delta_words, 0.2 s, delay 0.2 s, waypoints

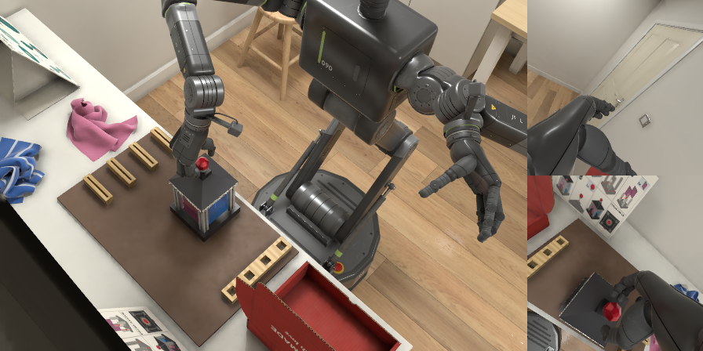R -86 1156 787, 23 94 26, -62 34 -70, 46, tips 15 16 124, 23 77 126, 6 77 125, -9 40 66, -21 39 60. L 370 832 482, -60 19 -77, -79 -4 61, 96, tips 15 12 123, 21 -106 124, 4 -106 125, -13 -107 122, -28 -104 102. Base. Camera 2205, 5 84 55, 100 -5 0

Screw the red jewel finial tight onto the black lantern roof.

R right 1 ccw 52t500500500i500500500m500500500r500500500l500500500 L away 1 tipaway 0 B500500500
